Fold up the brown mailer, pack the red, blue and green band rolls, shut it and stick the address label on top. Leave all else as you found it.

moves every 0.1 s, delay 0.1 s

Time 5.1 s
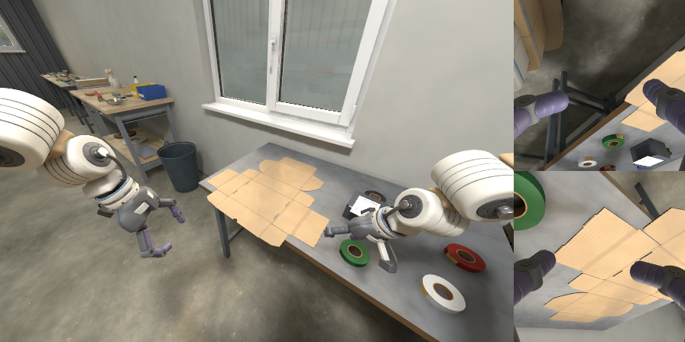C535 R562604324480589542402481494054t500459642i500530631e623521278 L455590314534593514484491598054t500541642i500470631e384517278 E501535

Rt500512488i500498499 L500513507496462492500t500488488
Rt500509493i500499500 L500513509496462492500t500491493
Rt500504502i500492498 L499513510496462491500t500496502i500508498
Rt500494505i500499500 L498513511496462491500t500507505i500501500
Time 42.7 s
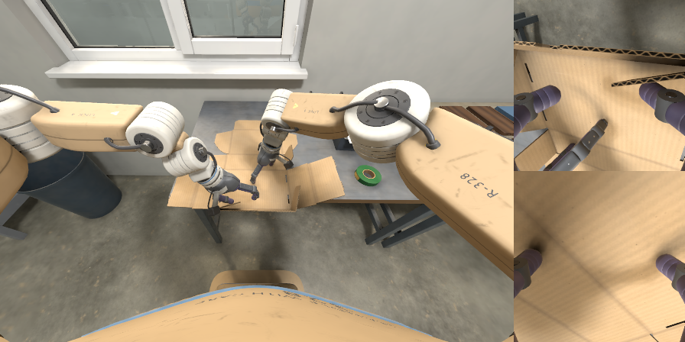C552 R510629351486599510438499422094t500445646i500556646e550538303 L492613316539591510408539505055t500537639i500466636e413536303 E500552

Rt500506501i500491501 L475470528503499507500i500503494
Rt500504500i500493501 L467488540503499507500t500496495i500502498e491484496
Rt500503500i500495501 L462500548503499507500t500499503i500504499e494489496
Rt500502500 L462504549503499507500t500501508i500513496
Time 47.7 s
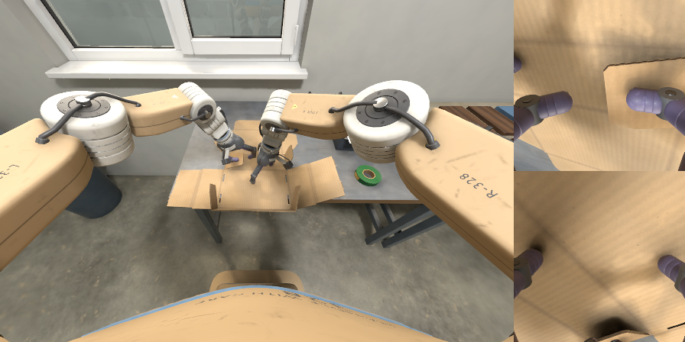C552 R509629351487599511437500422094t500445646i500556645e550538303 L492625364535592518406534507040t500529631i500472630e439543306 E500552

L478451488499480495500e448474500
L466463474498480495500
L457482462498480494500t500499499
L454496458498480494500
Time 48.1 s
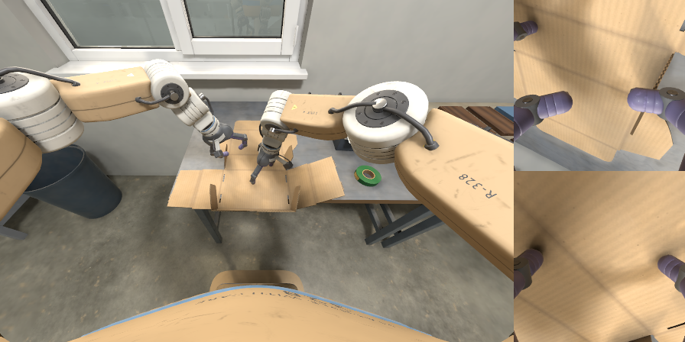C552 R509629352487599511437500422094t500445646i500556645e550539303 L480608356534590528411541478040t500529630i500472630e414535303 E500552

L453503455497479494500
L454505455497480495500
L453506454497480495500
L453507454497480495500
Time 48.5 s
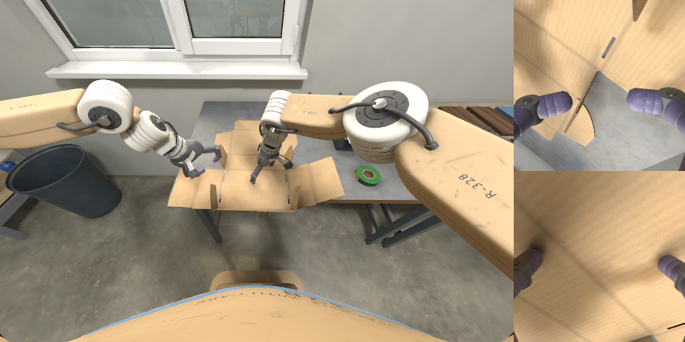C552 R510629352487599511437500422094t500445646i500556645e550539303 L460610338532588536425547452039t500528630i500472630e390540291 E500552

L455511455497480495500e455506459
L457519457497480495500e462508457
L465534465497480494500
L474546474497481495500
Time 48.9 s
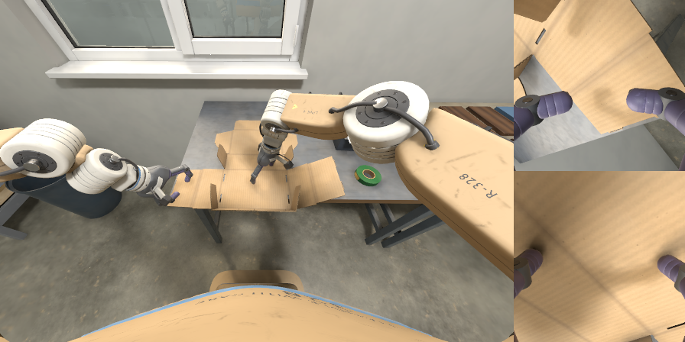C552 R510629352487599511437500422094t500445646i500556645e550539303 L443618322528587541446550432039t500528630i500472630e374544274 E500552

L486547486498488497500
L496539498
L501523509
L503508515
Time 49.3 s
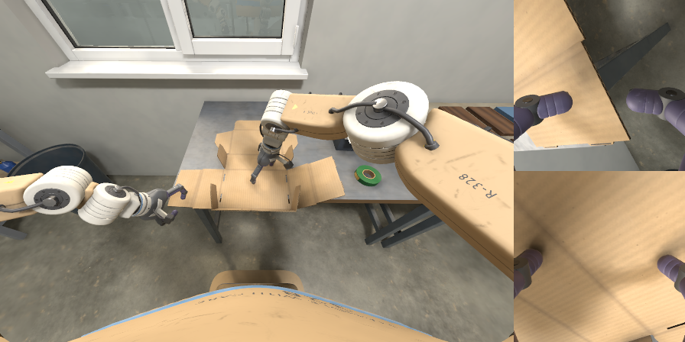C552 R510629352487599511437500422094t500445646i500556645e551538303 L439635320526587543455550426039t500528630i500472630e373553270 E500552

L503500519
L503495518
L501482511500502500500
L502468504500505500500
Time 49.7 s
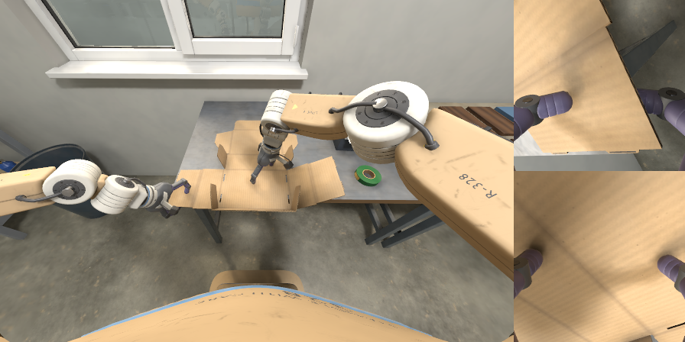C552 R510629352487599511437500422094t500445646i500556645e550538303 L440633326526587542455550426039t500528630i500472630e375552273 E500552

L506458500500512500500e497474503
L512454500500520501500e498473505
L520452500500525501500
L528453500500528500500
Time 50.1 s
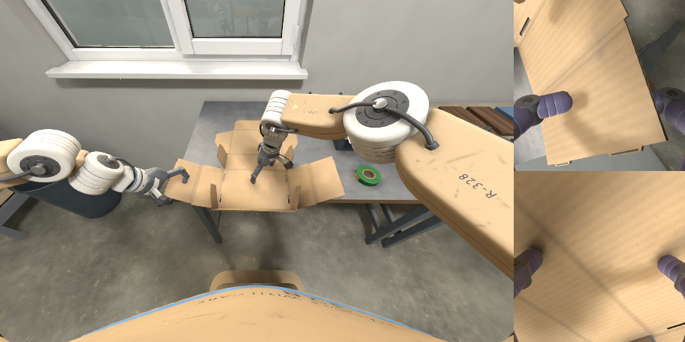C552 R510629352487599511437500422094t500445646i500556645e550538303 L444615327535587535438550440040t500529630i500472630e375542275 E500552

L535456499499530500500
L541461499499530500500t500499500
L546468498499528500500
L547476498500526500500
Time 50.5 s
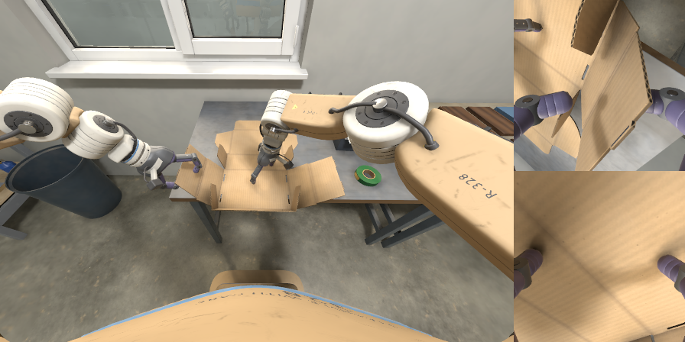C552 R510629352487599511437500422094t500445646i500556645e550538303 L460600326546587518419550469040t500529630i500472630e383535285 E500552

L542484497500521500500e530487526
L534486498500516500500
L518468501500509500500
L504451504
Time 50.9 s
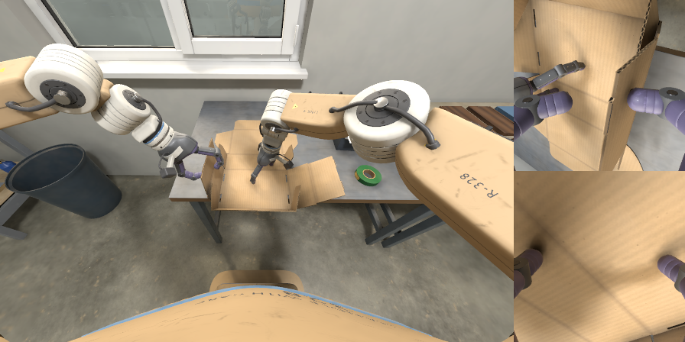C552 R510629352487599511437500422094t500445646i500556645e550538303 L473591325549587506414549489040t500529630i500472630e393529293 E500552

L498460502
L499483500
hold
hold
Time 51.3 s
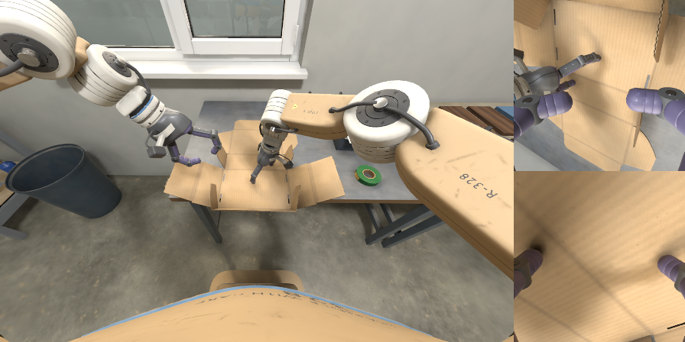C552 R510629352487599511437500422094t500445646i500556645e550538303 L472581326549587506414550489039t500528630i500472630e393523292 E500552

hold
R501501495 L503510523505501507500t500495500i500505500
R500495491501502500500t500499500 L505520547511501515500
R494496481506510504500i500500501 L506526559514501519500i500505500
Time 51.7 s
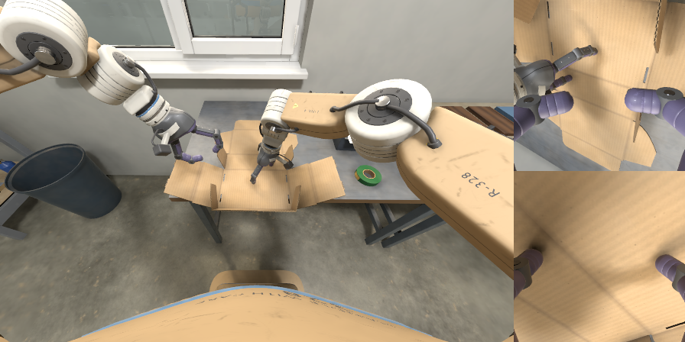C552 R510628351487599510437500422091t500446646i500554646e551538303 L473584332544589509411545492034t500526630i500474630e396523294 E500552

R486498473511518509500e538503509 L505526558514500519500t500498500i500505500
R487502477509514508500i500502500 L503528557515500519500t500498500i500505500
R495508490504506504500 L499531554515500519500t500498500
R499511497501501501500 L493538551515501520500t500497500
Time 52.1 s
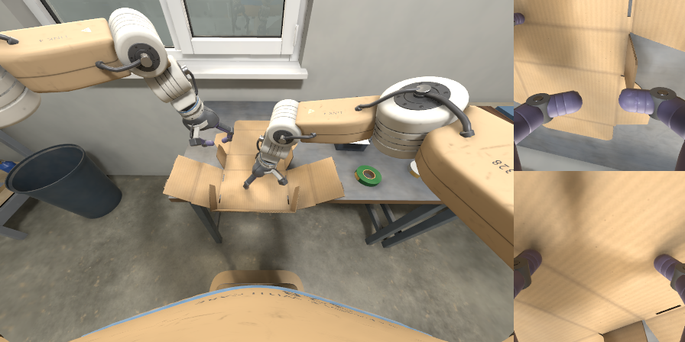C552 R505629343481595524424501435091t500444646i500552646e563538306 L473598359517594528402518500024t500522630i500481630e422523304 E500552

R500512499 L488543545514501519500t500500499i500502499
Ri500505501 L490541527510500512500t500497498i500507497e529524505
Ri500506501 L495536511t500500499i500502499
L498528502t500495498i500507497
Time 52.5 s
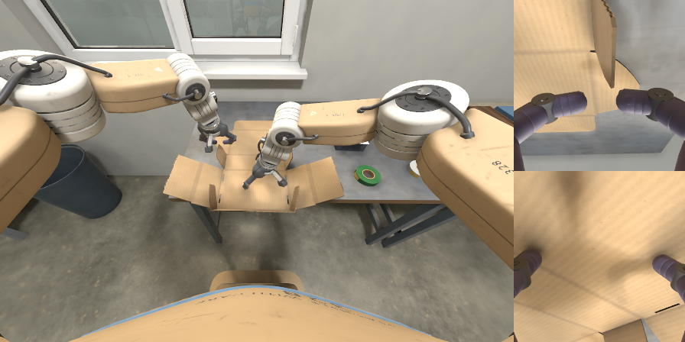C552 R505629343480595523424500435091t500445646i500552645e563539306 L469614372501592539400500502018t500520629i500485629e435532306 E500552

Ri500507502 L499523500t500496501i500503502
R500511499 L499513500
Ri500508502 L500504499t500497502i500502503
Rt500499501i500509502 Lt500496501i500504501
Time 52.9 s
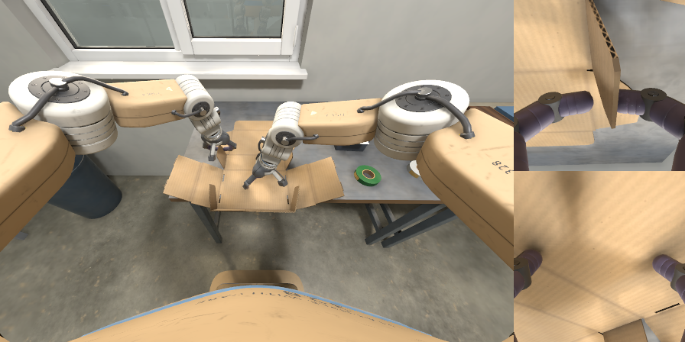C552 R505629344479595523424499435091t500445646i500552646e563539306 L469620372501592540400500502011t500516630i500488630e436536306 E500552

Lt500496500i500505500
Ri500510501 Lt500496500i500505500
Lt500496500i500505500
Rt500498500i500511500 Lt500496500
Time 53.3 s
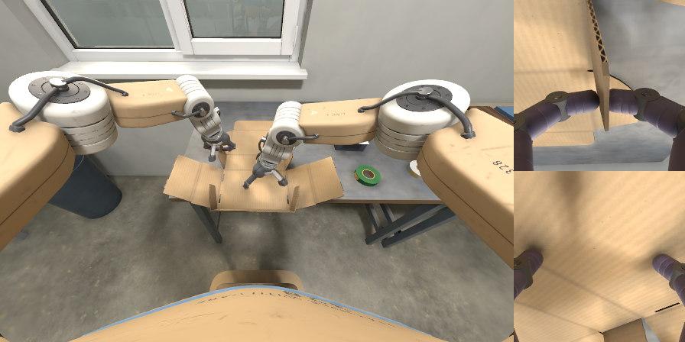C552 R505629344479595523424499435090t500445646i500552647e563539306 L469621372501591540400500502001t500511630i500493631e436536306 E500552

Ri500512500 Lt500497498i500506496
Lt500493494i500513490
Rt500497500i500513500 Lt500488490i500520483
Ri500513499 Li500520484
Ri500514499 Lt500488492i500521485
